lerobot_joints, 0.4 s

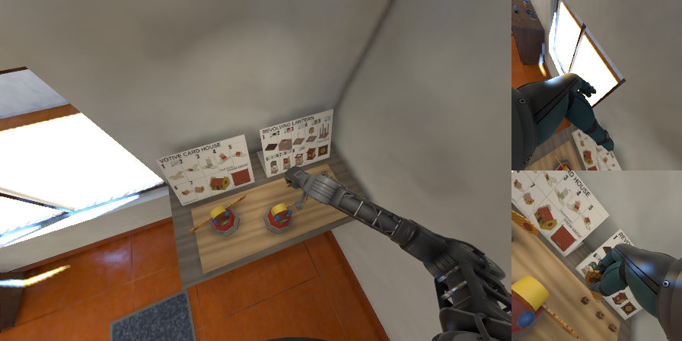R joints 19 52 -45 120 23 -61 31, 477 -203 251, 7 -12 -99, 92 39 2, 0, tips 15 39 124, 23 53 126, 6 54 125, -10 42 56. L joints 31 109 17 135 -89 88 -32, 406 346 780, 77 -34 -54, -20 -93 31, 96, tips 15 12 123, 21 -106 124, 4 -106 125, -13 -107 122. Torso joints 563. Base. Head -9 63. Camera 222 -9 927, 45 -7 -89, -15 -99 0
{"right_j1.pos": 18.6, "right_j2.pos": 51.9, "right_j3.pos": -45.4, "right_j4.pos": 119.5, "right_j5.pos": 22.9, "right_j6.pos": -61.3, "right_j7.pos": 31.2, "right_grip.pos": 0, "right_thumb_x.pos": 14.9, "right_thumb_y.pos": 39.0, "right_thumb_z.pos": 124.1, "right_index_x.pos": 23.3, "right_index_y.pos": 53.2, "right_index_z.pos": 125.8, "right_middle_x.pos": 6.3, "right_middle_y.pos": 53.9, "right_middle_z.pos": 125.0, "right_ring_x.pos": -9.9, "right_ring_y.pos": 42.1, "right_ring_z.pos": 55.9, "left_j1.pos": 31.3, "left_j2.pos": 109.1, "left_j3.pos": 17.1, "left_j4.pos": 134.7, "left_j5.pos": -89.5, "left_j6.pos": 88.4, "left_j7.pos": -31.7, "left_grip.pos": 100, "left_thumb_x.pos": 15.0, "left_thumb_y.pos": 12.0, "left_thumb_z.pos": 123.1, "left_index_x.pos": 21.1, "left_index_y.pos": -105.6, "left_index_z.pos": 124.2, "left_middle_x.pos": 4.0, "left_middle_y.pos": -106.2, "left_middle_z.pos": 125.3, "left_ring_x.pos": -12.6, "left_ring_y.pos": -106.9, "left_ring_z.pos": 121.5, "t1.pos": 562.8, "forward.pos": 0.0, "left.pos": 0.0, "turn_left.pos": 0.0, "pan.pos": -8.5, "tilt.pos": 63.1}

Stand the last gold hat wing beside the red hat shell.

{"right_j1.pos": 21.3, "right_j2.pos": 35.0, "right_j3.pos": -59.8, "right_j4.pos": 122.3, "right_j5.pos": -5.1, "right_j6.pos": -86.8, "right_j7.pos": 32.2, "right_grip.pos": 0, "right_thumb_x.pos": 15.9, "right_thumb_y.pos": 50.1, "right_thumb_z.pos": 120.2, "right_index_x.pos": 22.7, "right_index_y.pos": 47.6, "right_index_z.pos": 123.3, "right_middle_x.pos": 5.5, "right_middle_y.pos": 47.7, "right_middle_z.pos": 122.5, "right_ring_x.pos": -9.9, "right_ring_y.pos": 41.7, "right_ring_z.pos": 56.7, "left_j1.pos": 31.4, "left_j2.pos": 109.0, "left_j3.pos": 17.0, "left_j4.pos": 134.6, "left_j5.pos": -89.5, "left_j6.pos": 88.5, "left_j7.pos": -31.8, "left_grip.pos": 100, "left_thumb_x.pos": 15.0, "left_thumb_y.pos": 11.9, "left_thumb_z.pos": 123.1, "left_index_x.pos": 21.1, "left_index_y.pos": -105.6, "left_index_z.pos": 124.2, "left_middle_x.pos": 4.0, "left_middle_y.pos": -106.2, "left_middle_z.pos": 125.3, "left_ring_x.pos": -12.6, "left_ring_y.pos": -106.9, "left_ring_z.pos": 121.5, "t1.pos": 562.8, "forward.pos": -0.1, "left.pos": 0.2, "turn_left.pos": 0.0, "pan.pos": -8.4, "tilt.pos": 63.0}
